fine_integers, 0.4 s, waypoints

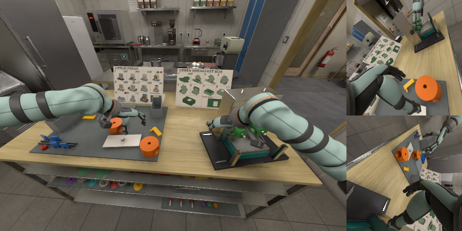R 498 -181 199, 42 -31 -85, 36 92 -16, 69, tips 12 -1 105, 18 80 106, 3 80 105. L 500 177 200, 0 0 -100, -71 71 0, 68, tips 13 1 104, 18 -80 105, 4 -80 105. Base. Camera 157 4 548, 78 3 -63, 3 -100 0
49808,-18141,19944,4318,25990,-3376,6884,1244,-138,10465,1761,8002,10551,328,8008,10536,49969,17728,20024,11992,-29028,61,6840,1258,135,10423,1770,-7977,10546,359,-7953,10520,0,0,0

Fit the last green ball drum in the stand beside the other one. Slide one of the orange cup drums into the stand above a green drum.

49841,-18109,19935,4294,25972,-3389,6863,1256,-151,10422,1762,8049,10562,330,8082,10531,49999,17764,20006,11998,-29026,69,6893,1288,190,10425,1766,-7995,10543,363,-7970,10521,2910,7523,-265
